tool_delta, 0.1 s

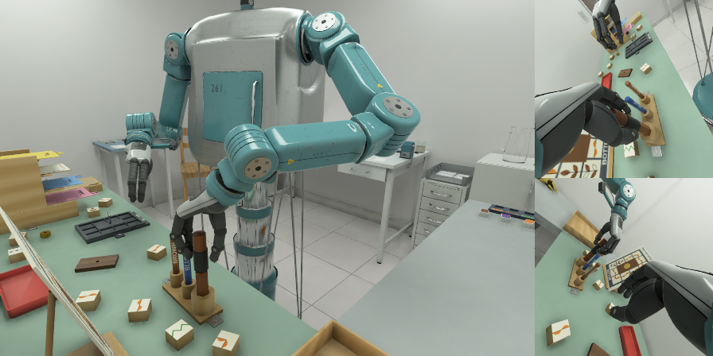R -298 245 665, 0 93 -36, 27 -34 -90, 28, tips 15 25 125, 21 68 125, 4 69 125. L -117 288 488, 0 100 -1, 94 -1 -34, 32, tips 16 -23 124, 24 -70 126, 7 -71 126. Base. Camera 417, 0 28 96, 100 -1 0

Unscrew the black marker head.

R500500500500500500499t500500500i500500500m500499500 L500499499501501553501t500500501i500499499m500500500 B500500500
